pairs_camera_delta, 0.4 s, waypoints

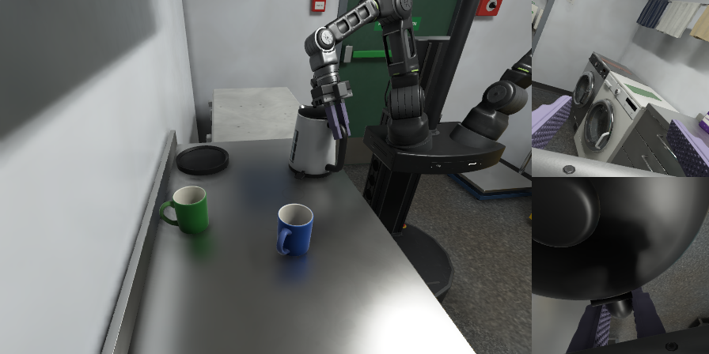R 220 -125 854, 27 96 11, 84 -29 47, 24. L 971 -47 715, -37 55 -75, -90 -42 13, 110. Camera 513, 1 -84 -53

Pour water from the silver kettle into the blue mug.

R: position x=-8 y=+3 z=-4 rotation rx=+0.0 ry=+3.8 rz=+2.4 grip=-24 | L: position x=+0 y=+0 z=+0
